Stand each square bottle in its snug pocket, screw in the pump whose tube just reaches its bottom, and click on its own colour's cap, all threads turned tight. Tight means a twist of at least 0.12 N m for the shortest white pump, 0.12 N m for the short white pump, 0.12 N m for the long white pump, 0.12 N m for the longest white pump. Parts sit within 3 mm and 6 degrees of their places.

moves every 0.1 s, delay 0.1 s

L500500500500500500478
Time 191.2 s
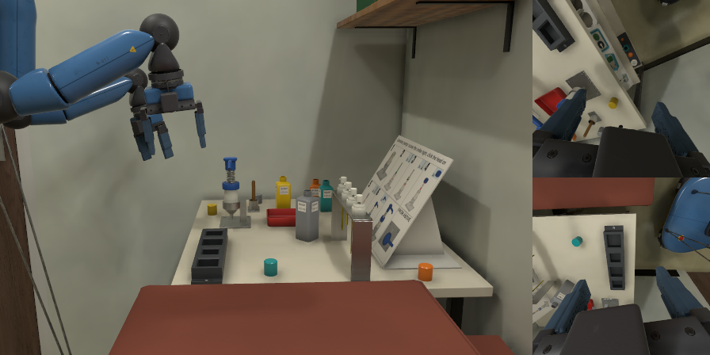C512 R455541501509599513402511483094e377512476 L421564605523597503423516562094e340524563

L508499504498490496500
L520497510494474490500
L530492507490466486500
L536485496489464485500
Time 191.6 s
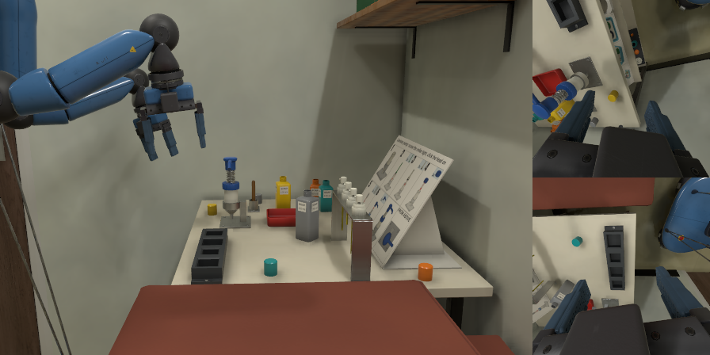C512 R455541501509599513402511483094e377512476 L428563608535594504411532532072e342525564

L531482483487464487500
L519482473485465491500
L509484472484465495500
L504488476483465496500
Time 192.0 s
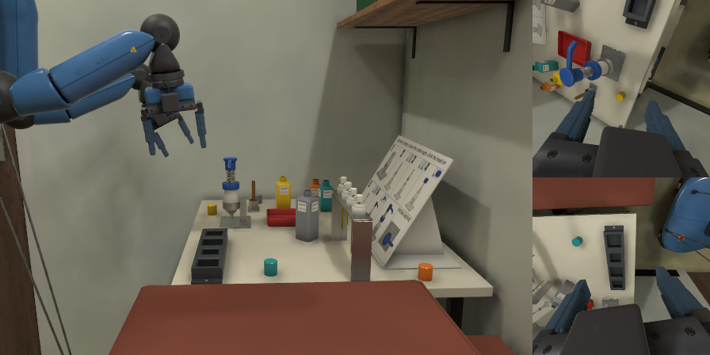C512 R455541501509599513402511483094e377512476 L438555598544589507414545474072e341525566

L502493485487475497500
L501497495494490499500
L500500500499498500500
hold
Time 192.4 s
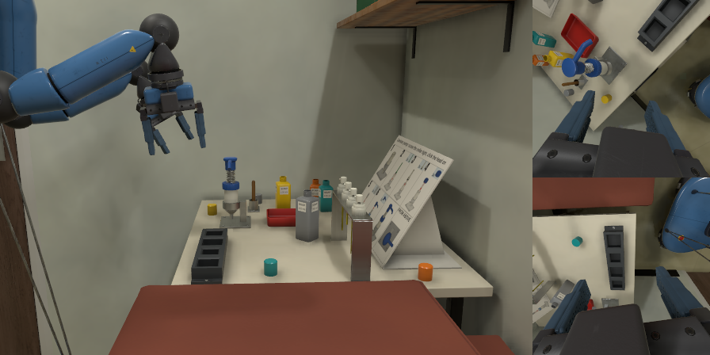C512 R455541501509599513402511483094e377512476 L439553594545589507424542450072e340525566

hold
B501503500
B505510499
B511520498
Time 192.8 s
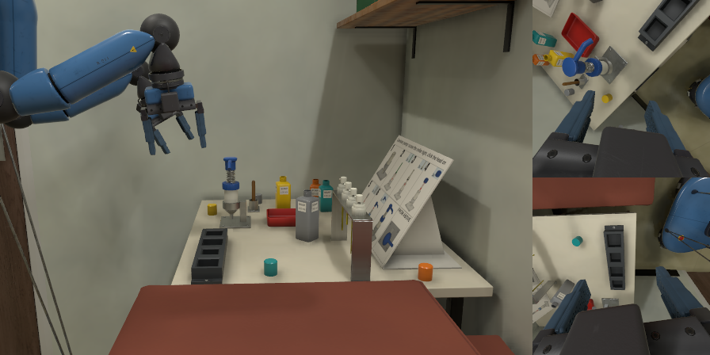C512 R455541502509599513402511483094e378512478 L439553595545589507424543451072e341525568

B515530497
B519539496
B523546495
B527551495
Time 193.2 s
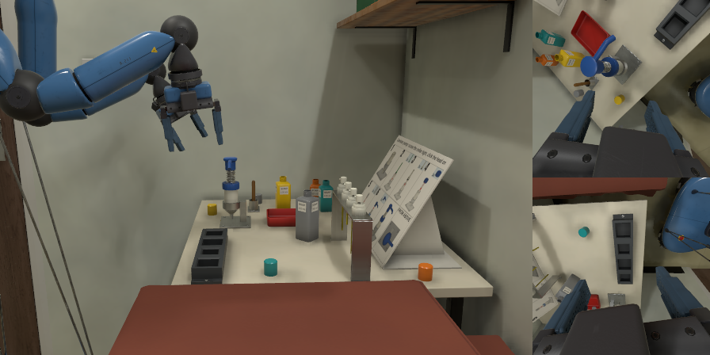C512 R465541513509599513402511484094e386512487 L450553606545589507424543451072e349525578

B528555495
B529557494
B529556494
B528554494
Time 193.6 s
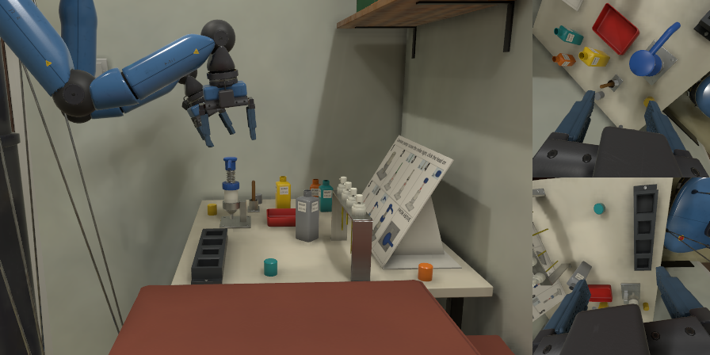C512 R485541535509599513402511486094e407512512 L472553629545589506423542453072e372525604

B526552495
B524547495
B520540496
B516532497
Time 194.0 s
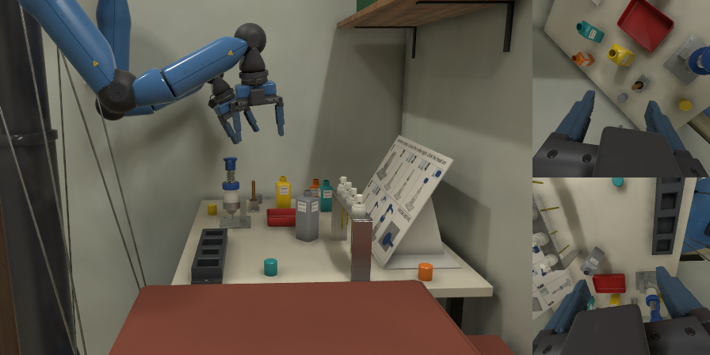C512 R499541550509599512401510487094e418512526 L487554644545589505422542454072e385525618

B511523498
B507513498
hold
hold
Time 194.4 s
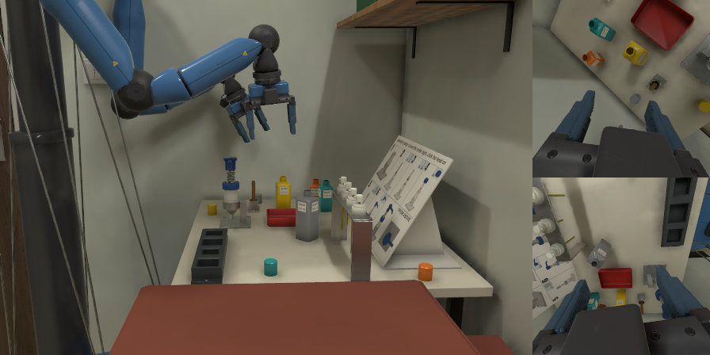C512 R505541557509599512401510488094e426512535 L494554651545589505422542454072e393525627

hold
hold
hold
hold
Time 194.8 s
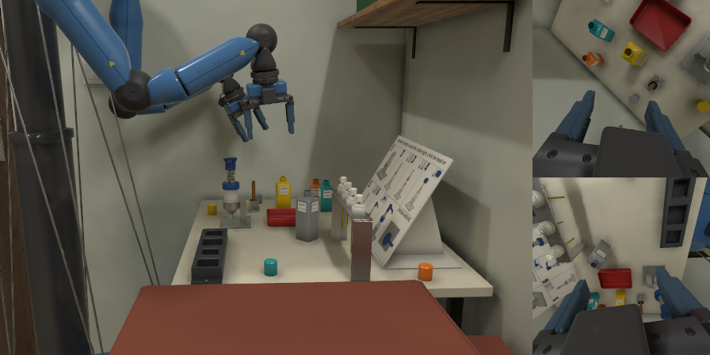C512 R504541556509599513401511488094e426512535 L493553649545589505422543455072e393525627

hold
hold
hold
R497494487502489492500 L506512494493485499500
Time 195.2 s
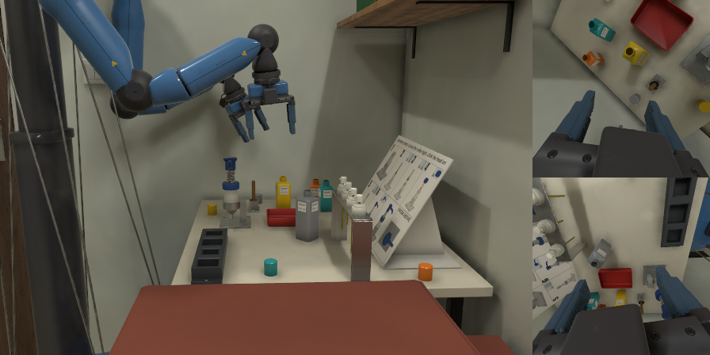C512 R505541556509599512401511488094e426512535 L493553650545589505422542454072e393525627

R495488475503477485500 L515527489485470498500
R493484466500474482500 L520535485483466498500
R492482461496475480500 L522538483483465498500
R492482458492476479500 L522540483482465498500
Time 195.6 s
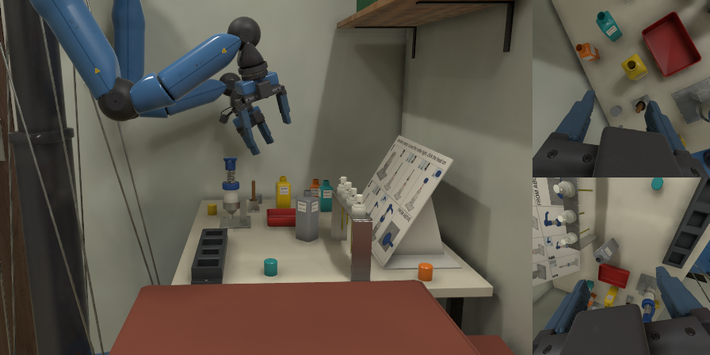C512 R502535544526595519415532458094e418516529 L500566645545589505450530419072e395525628

R492482457489477479500 L521537485483465498500
R491482456484478483500 L516530487483465497500
R490482456479479488500 L511521490484468497500
R489483458476479492500 L506511495490481498500
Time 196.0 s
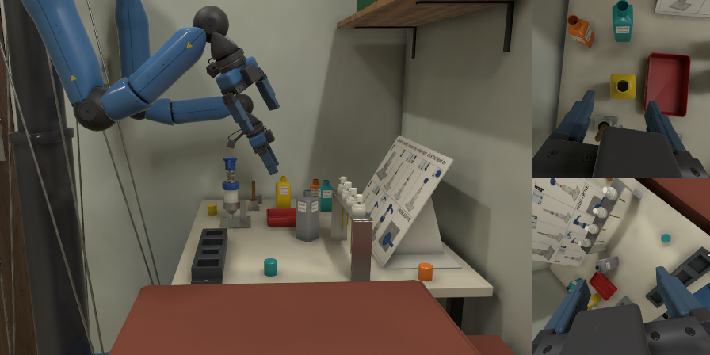C512 R497526522548587512451537421094e405521523 L509582638545589506507504400072e403525630

R490485461475479496500 L502503499496494499500
R492488467474479499500 L500500500499499500500
R494491476476481501500
R497495487485489502500
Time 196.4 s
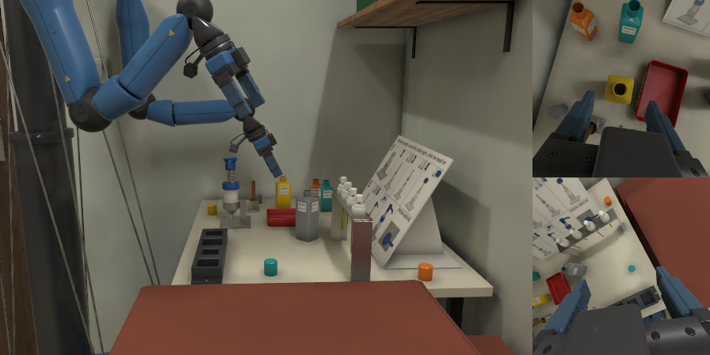C512 R494521508550586495481505402094e404522521 L510583638545589506513500401072e403525630

hold
hold
hold
hold
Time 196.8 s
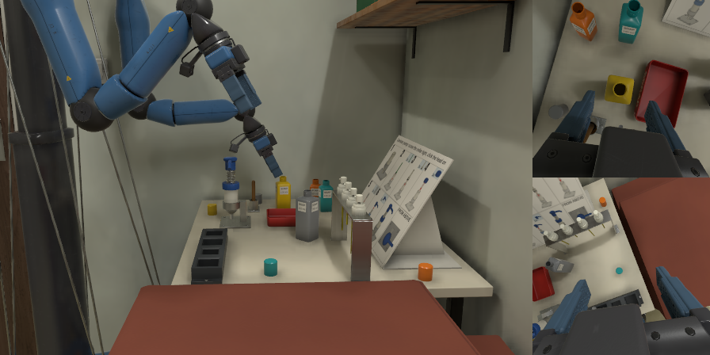C512 R494520507549587492484500401094e405521521 L510583638545589506512500401072e403525630

hold
L506513503
L512527505
L515530504
L514527503500500500486
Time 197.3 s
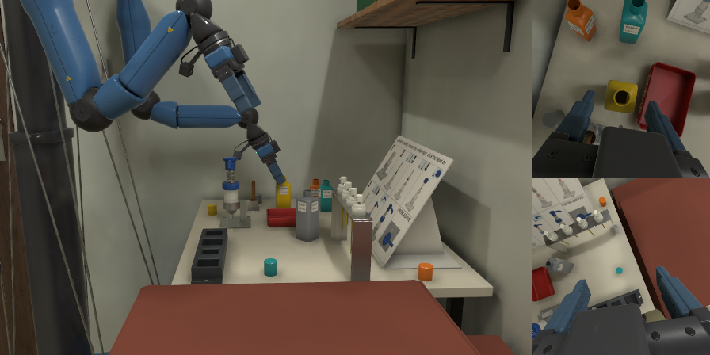C512 R493520507549587492484500401094e405521521 L514592639545589506513500401072e409525631

L512523502
L509519501
L505510500
hold
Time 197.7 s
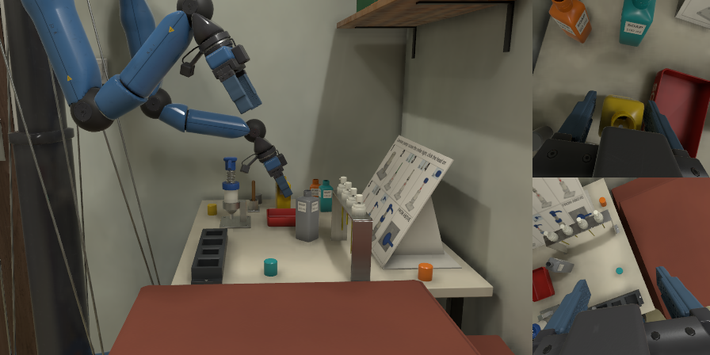C512 R494520507549587492484500401094e405521521 L518601640545589506513500401058e415525631

hold
L500500500500500500485
hold
hold
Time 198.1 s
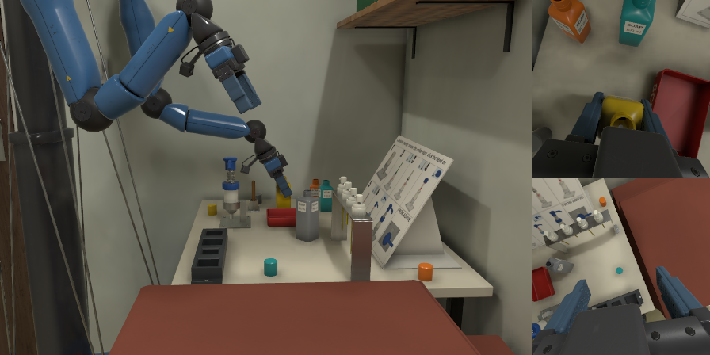C512 R493520507549587492484500401094e405521521 L518600640545589506513500401048e415525631

hold
L500499500
L500490500
L500479500
L499472500
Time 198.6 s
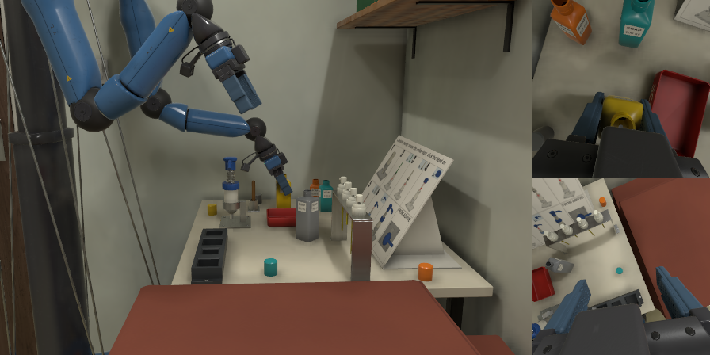C512 R494520507549587492484500401094e405521521 L518597640545589506513500401048e415525631

L499472500
L500482500
hold
hold
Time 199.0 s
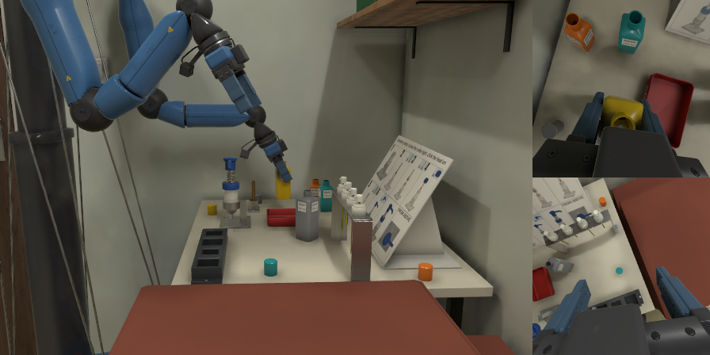C512 R493520507549587492484500401094e405521521 L518588640545589506513500401048e412525631

hold
hold
hold
L497485493500507500500
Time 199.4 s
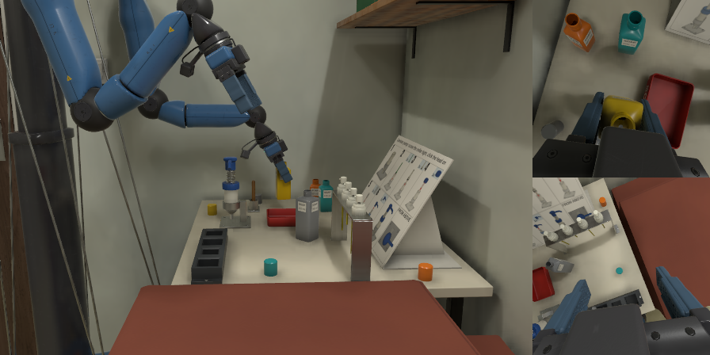C512 R494520507549587492484500401094e405521521 L518588640545589506513500401048e413525631

L494471483500514500500
L489472470500517500500
L485479458500517500500
L483486451500517500500
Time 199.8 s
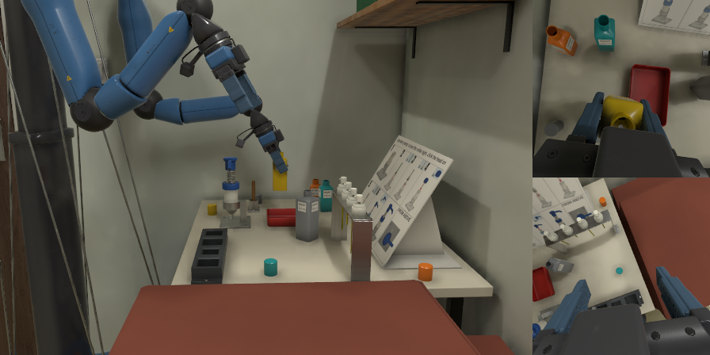C512 R494520507549587492484500401094e405521521 L515578630546589497492501400048e409525630

L482492449499517500500
L481496448499517501500
L481499448499516501500
L481500448499516500500
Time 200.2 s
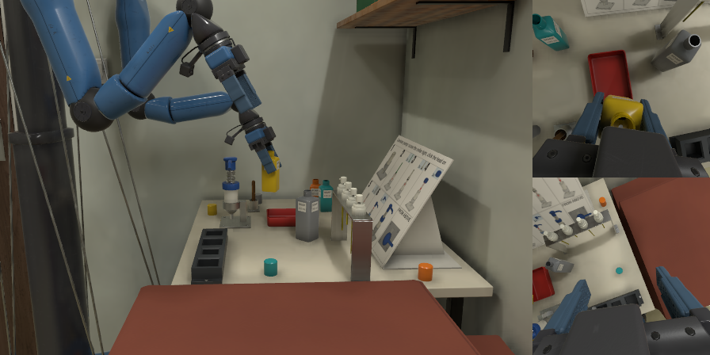C512 R494520507549587492484500401094e405521521 L506575604542589484464500407048e403525631

L480500449499517500500
L480500449500517500500
L480500448500517500500
L481500448499517500500
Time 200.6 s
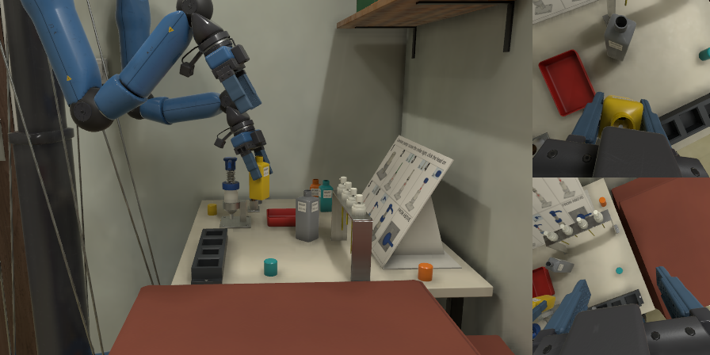C512 R494520507549587492484500401094e405521521 L498575584538589476445501417048e402525631

L481501448499517501500
L480503449499517501500
L480504449499517500500
L480506449500517500500
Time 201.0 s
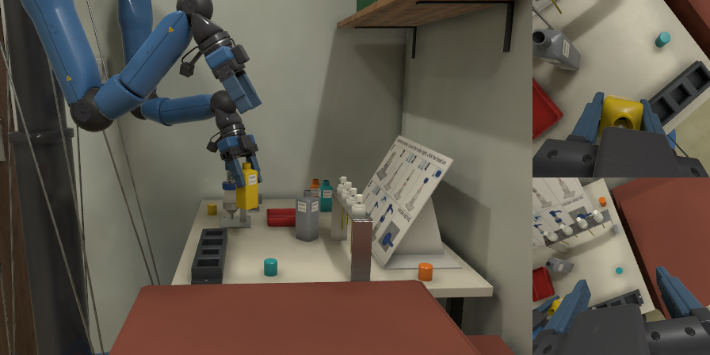C512 R494520507549587492484500401094e405521521 L489576562530589466425500434048e406525629

L480507449500516500500
L480509450499516500500
L480511450499517501500
L480512450500517501500
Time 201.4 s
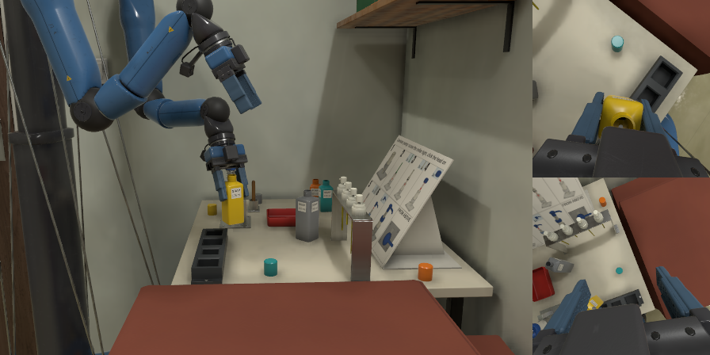C512 R494520507549587492484500401094e405521521 L479580536519589459409500458048e414524620

L481513451500517500500
L481514453499517500500
L482514456499516500500
L485512465500516500500
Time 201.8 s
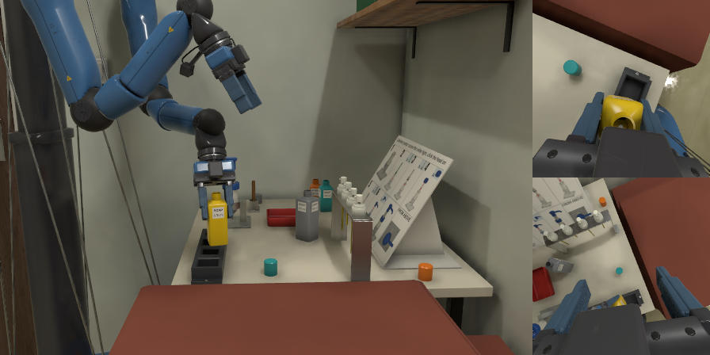C512 R494520507549587492484500401094e405521521 L471586516508589455402500482048e421521607

L489509475500516500500
L494504487
L498500496499503500500
hold
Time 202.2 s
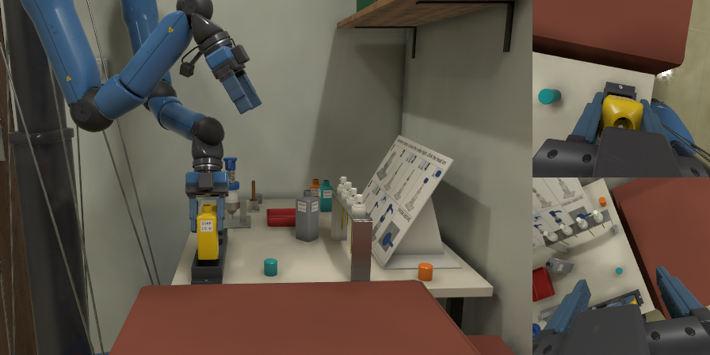C512 R494520507549587492484500401094e405521521 L467589509501589454400500497048e424518601

hold
L499506500
L498513500501499500500
L499513500
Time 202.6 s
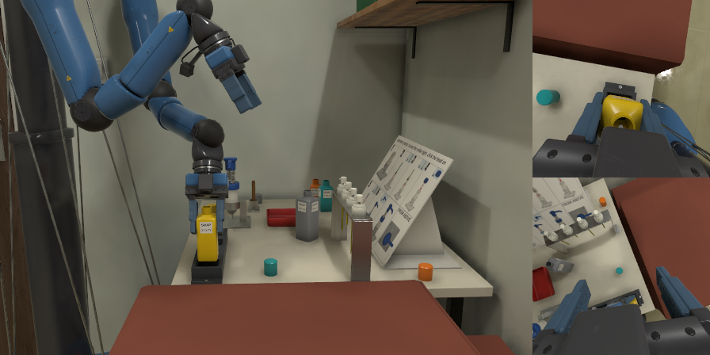C512 R494520507549587492484500401094e405521521 L467591509502589455400500497048e424518600

L500511500
L500510501
L500510501
L500510501
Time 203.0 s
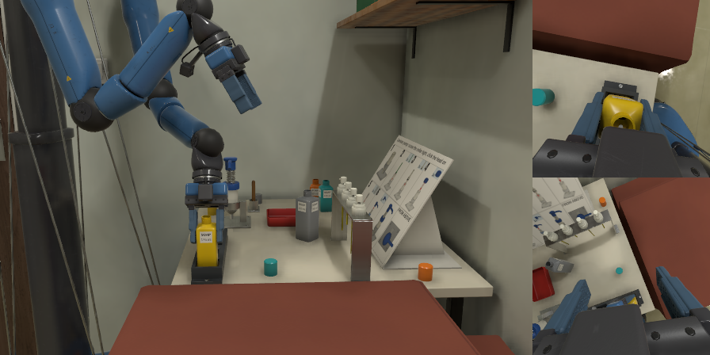C512 R494520507549587492484500401094e405521521 L467596509502589455400500497048e425517599

L499509500
hold
L500501500
hold
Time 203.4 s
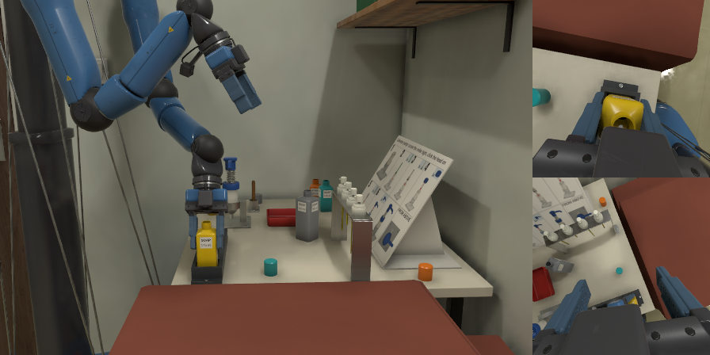C512 R494520507549587492484500401094e405521521 L467599509502589455400500497048e426517598

hold
L500499500500500500510
L500499500500500500507
hold
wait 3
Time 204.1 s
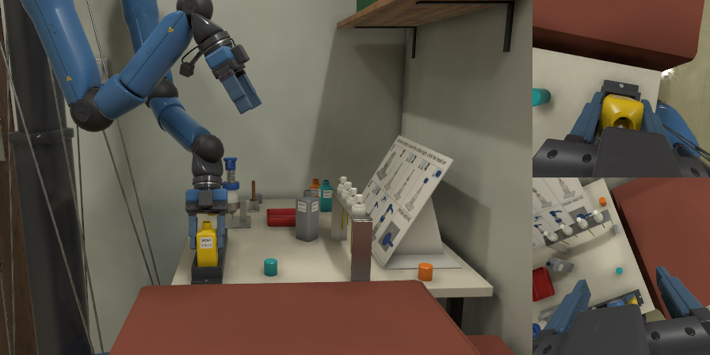C512 R494520507549587492484500401094e405521521 L467599509502589455400500497055e426517598

L500498501
L499486507
L500473514
L502467521
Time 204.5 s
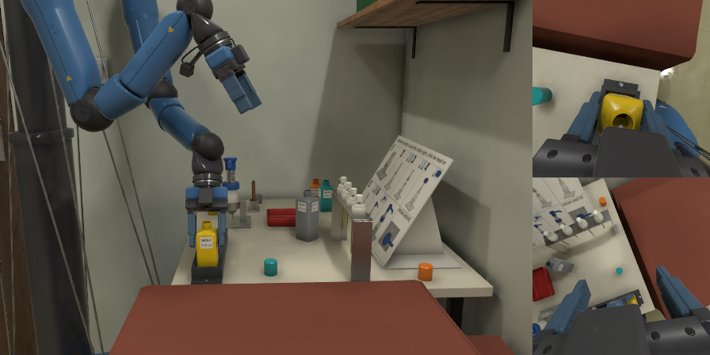C512 R494520507549587492484500401094e405521521 L467596510502589455400500497055e425518600

L505466527500499501500
L513471534500493501500
L521478540500487500513
L526483543500484500500
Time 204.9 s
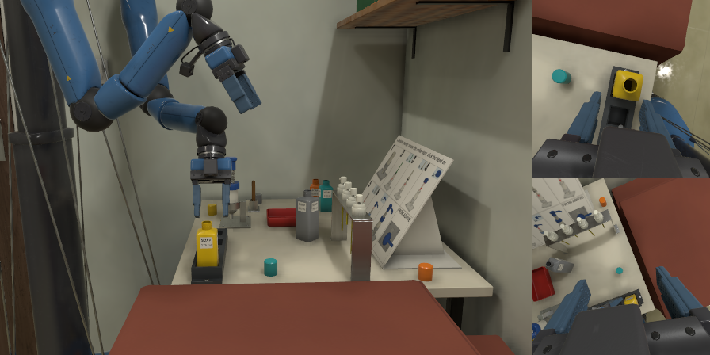C512 R493520507549587492484500401094e405521521 L471581524505589455401500489055e418523614

L528487544500483500500
L529490544500483500500
L530491545501483500500
L530493545501483500500
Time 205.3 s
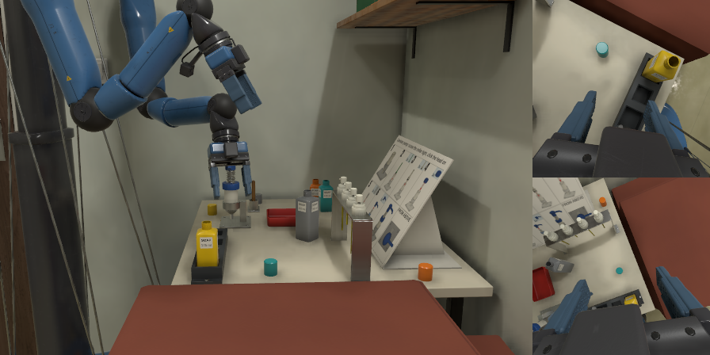C512 R494520507549587492484500401094e405521521 L484575544516589457407499464068e414525622

L529495545500483500500
L529496546500483500500
L530497546501483500500
L530498546501483499500
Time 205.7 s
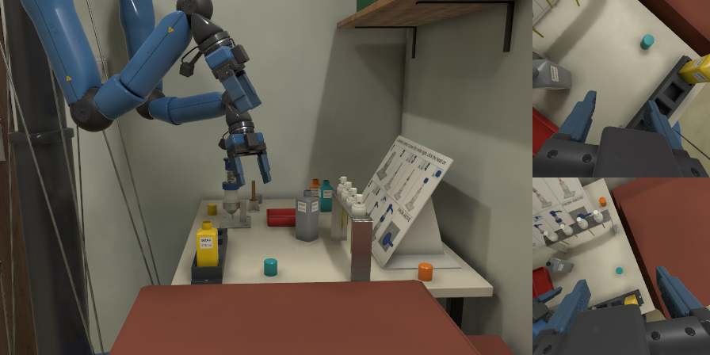C512 R494520507549587492484500401094e405521521 L497573564526589463419499442068e413525626

L529499546501483499500
L529500546500483500500
L530501546500483500500
L529503546501483500500
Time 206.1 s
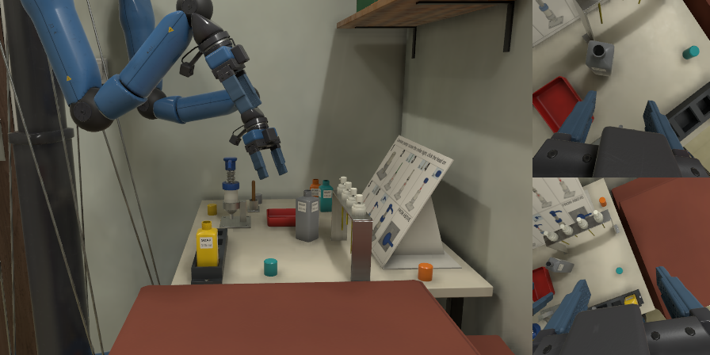C512 R494520507549587492484500401094e405521521 L508572582533589469434499425068e414525627

L528504546501483500500
L528506546501483500500
L528508546501483499500
L528509545501483499500
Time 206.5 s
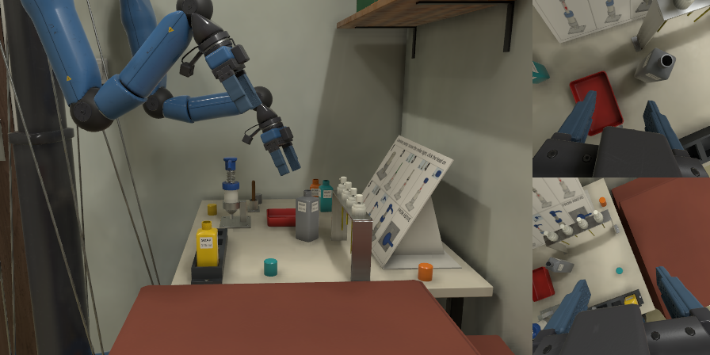C512 R494520507549587492484500401094e405521521 L522575605541589481458499409068e420524628

L528511545500483500500
L528513545500483500500
L527514544501483500500
L525514543501483500500
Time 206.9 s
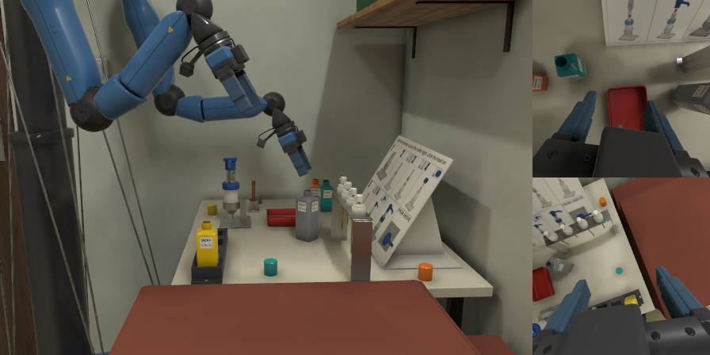C512 R494520507549587492484500401094e405521521 L535580625544589492483499401068e431522630

L523513541501483499500
L519511533500483499500
L514508523500485500500
L507504512501491500500
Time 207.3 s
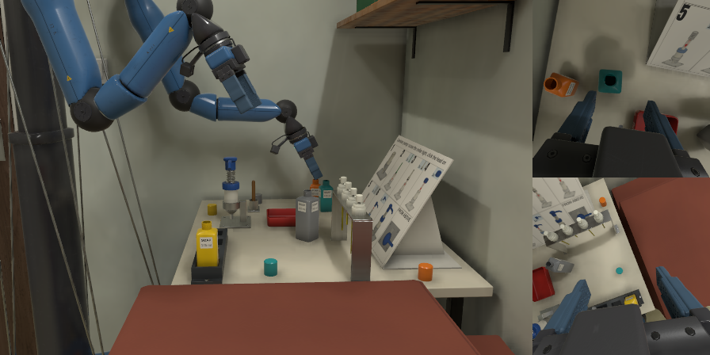C512 R494520507549587492484500401094e405521521 L544586641545589503509499400068e440518633

L502501504
hold
hold
hold
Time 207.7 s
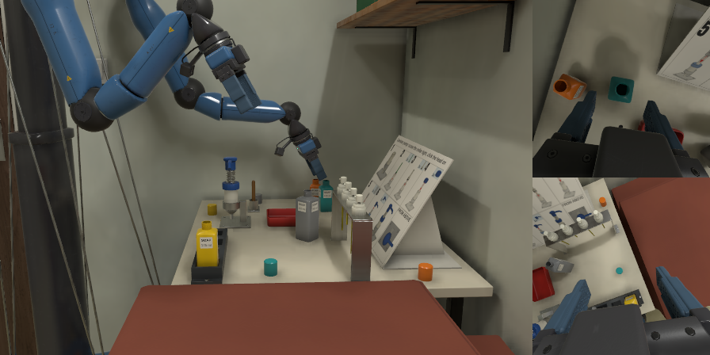C512 R494520507549587492484500401094e405521521 L546587643545589506514500401068e441518633

R500501500 L500499500
R500505500e500505500 Le499506500
R500509500e500510500 Le498511500
R499512500e500513500 Le497514500
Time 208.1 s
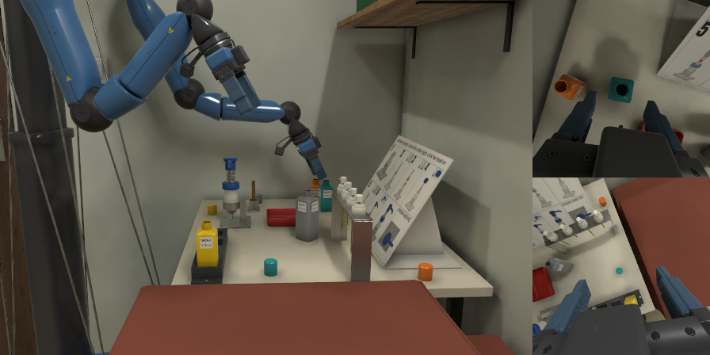C512 R494522507549587492484500401094e405524521 L545587643545589506514500401068e441520633

R500513500e500515500 Le498516500
R500516500e501517500 Le498518500
R500518500e500519500 L500499500e498520500
R500519500e500520500 Le499520500
